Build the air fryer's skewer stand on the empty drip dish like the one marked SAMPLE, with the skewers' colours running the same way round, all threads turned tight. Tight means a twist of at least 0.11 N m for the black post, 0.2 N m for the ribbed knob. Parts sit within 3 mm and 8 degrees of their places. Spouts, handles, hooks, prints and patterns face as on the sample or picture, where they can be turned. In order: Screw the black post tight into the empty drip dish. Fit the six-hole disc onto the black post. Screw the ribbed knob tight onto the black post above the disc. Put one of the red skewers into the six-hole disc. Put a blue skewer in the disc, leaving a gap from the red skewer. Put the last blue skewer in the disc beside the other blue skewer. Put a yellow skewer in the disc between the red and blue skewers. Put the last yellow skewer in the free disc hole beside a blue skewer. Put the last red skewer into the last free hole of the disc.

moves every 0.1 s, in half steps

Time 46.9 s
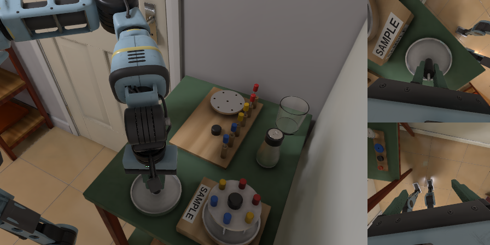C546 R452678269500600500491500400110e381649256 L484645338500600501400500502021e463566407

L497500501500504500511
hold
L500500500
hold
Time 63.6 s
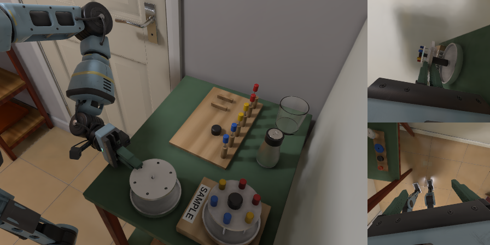C546 R452678269500600500491500400110e381649256 L475636344576498435502600499007e432593442

L494506504
L496506505
L498506506
L497506507
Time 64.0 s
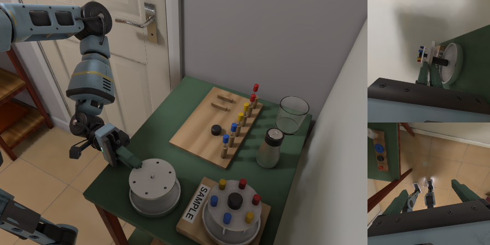C546 R452678269500600500491500400110e381649256 L474636344576497434502600498007e432593443

L497506507
L499506508
L501506509
L501506509
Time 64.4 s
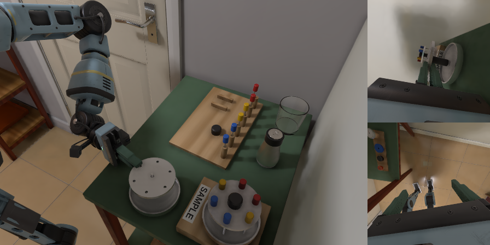C546 R452678269500600500491500400110e381649256 L474636345575497434502600498007e431593443

L501506509
L503506508
hold
L506506507
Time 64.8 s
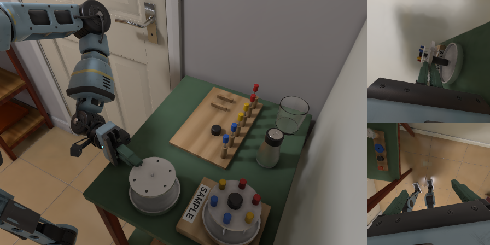C546 R452678269500600500491500400110e381649256 L475636345575497434502600498007e431593444

L506506507
L507506505
L507506505
L507506503
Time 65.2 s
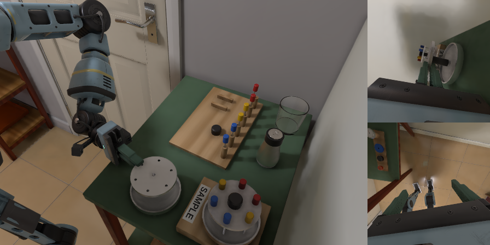C546 R452678269500600500491500400110e381649256 L475636346575497434502600498007e431592444

L507506503
L506506501
L506506501
L506506501
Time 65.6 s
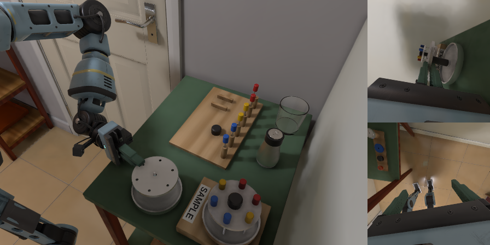C546 R452678269500600500491500400110e381649256 L476636346575497434502600498007e431592443

L505504498
hold
L503506497
L504506495
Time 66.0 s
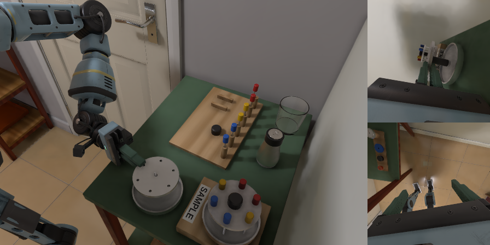C546 R452678269500600500491500400110e381649256 L476636345576497435502600498007e431593443

hold
L502504496
L500504496
L499504493
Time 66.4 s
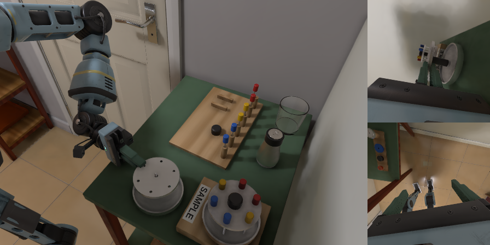C546 R452678269500600500491500400110e381649256 L477636345576498435502600499007e432593443

hold
L499506493
L498506495
L496506494
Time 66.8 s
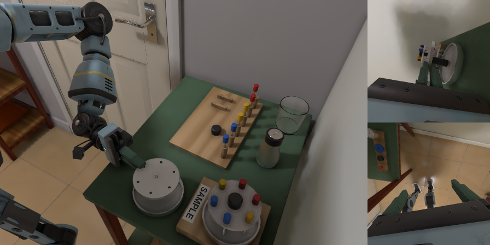C546 R452678269500600500491500400110e381649256 L477636344576497435502600498007e432594442

L493504495
hold
L494506493
L493504495
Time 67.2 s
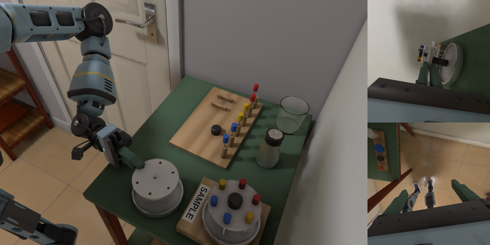C546 R452678269500600500491500400110e381649256 L476636344576497435502600498007e432594442

L493504497
L492506499
hold
L494504499
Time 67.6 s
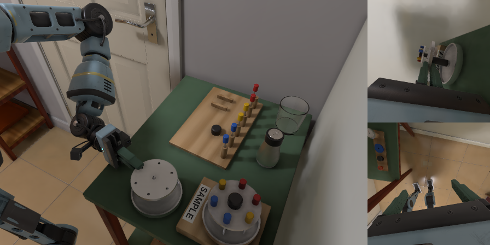C546 R452678269500600500491500400110e381649256 L475636344576497435502600498007e432594442

L493504501
L493506501
L493506501
L494506504
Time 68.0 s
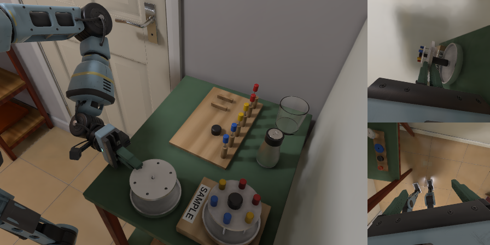C546 R452678269500600500491500400110e381649256 L475636344576497435502600498007e432594442

hold
L496504505
L495506507
hold
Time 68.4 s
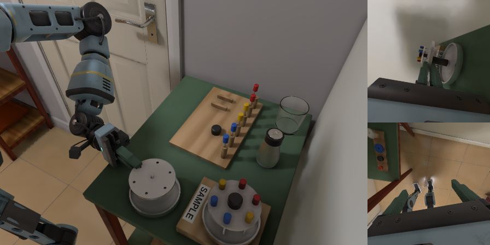C546 R452678269500600500491500400110e381649256 L474636344576497435502600498007e431594443

L497506507
hold
L499506508
L501506507
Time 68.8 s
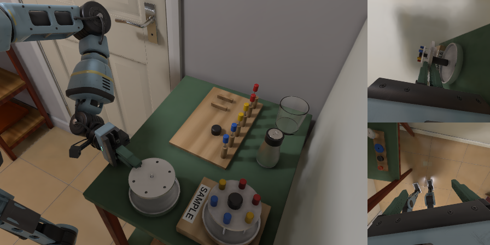C546 R452678269500600500491500400110e381649256 L474636345575497434502600498007e431594443

L501506509
L502506510
hold
L504506506
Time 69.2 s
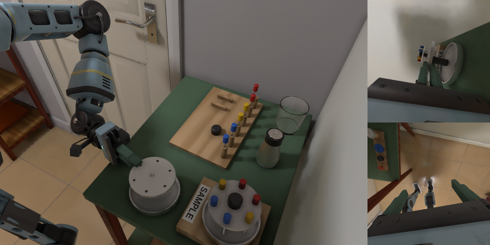C546 R452678269500600500491500400110e381649256 L474636345575497434502600498007e430593444

L505506504
L507506505
L508506508
hold
L507506503
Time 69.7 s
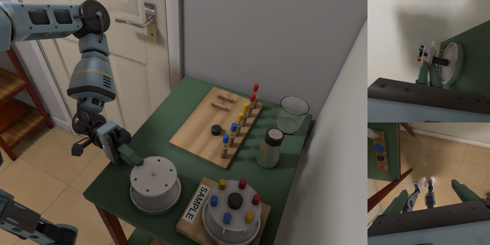C546 R452678269500600500491500400110e381649256 L475636346575497434502600498007e430593444

hold
hold
L504506502
L506506501
L507504499
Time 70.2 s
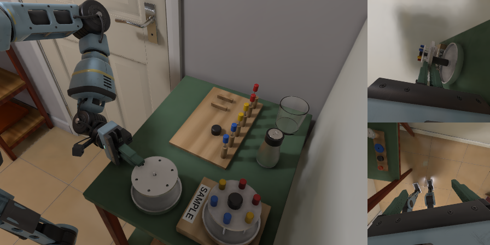C546 R452678269500600500491500400110e381649256 L476636346575497434502600498007e430593444

L507506499
L505506498
L505504498
L503504497
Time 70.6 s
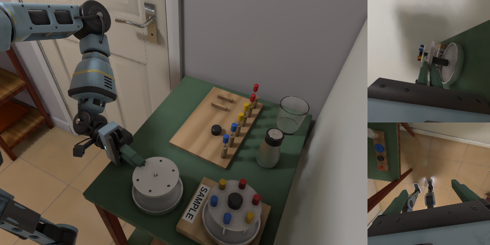C546 R452678269500600500491500400110e381649256 L476636345576497435502600498007e431593443

L502504496
L501506494
L501504494
L501504494
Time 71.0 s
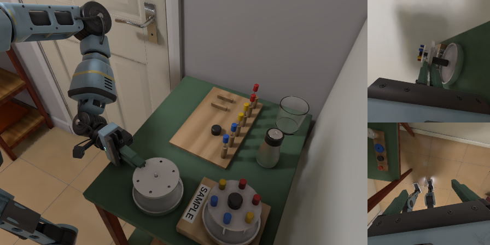C546 R452678269500600500491500400110e381649256 L477636345576497435502600498007e431594443

L498504495
L496504494
L495506496
L493506495
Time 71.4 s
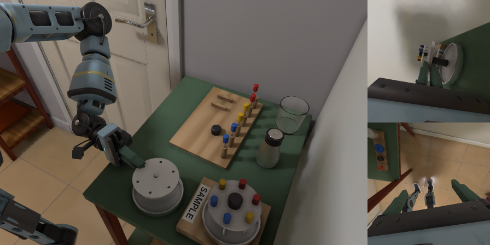C546 R452678269500600500491500400110e381649256 L476636344576497435502600498007e431594443

L491504496
L490504498
L491506501
L494506504
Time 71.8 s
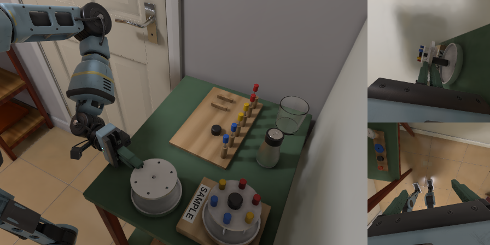C546 R452678269500600500491500400110e381649256 L475636344576497435502600498007e431594443

L498506506
L500506504501502503500
L498506504501504503500
L499506506
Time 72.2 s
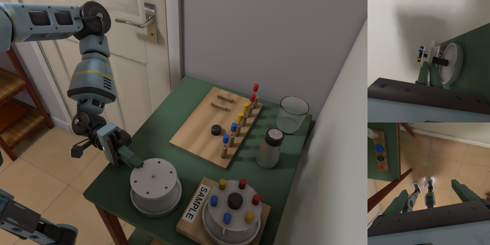C546 R452678269500600500491500400110e381649256 L475636344575497433502600498007e431594443

L499506506501496503500
L499506506503490503500
L500506504503494503500
L500506504502502501500
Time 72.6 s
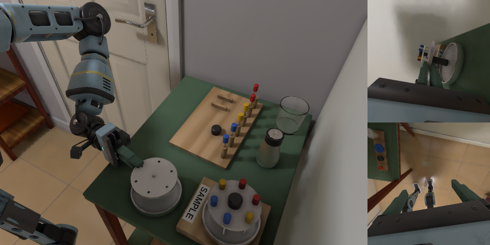C546 R452678269500600500491500400110e381649256 L475636345576498435502600498007e431594443

L500506504502506501500
L500506504501504503500
L501506503
L500506500501496503500
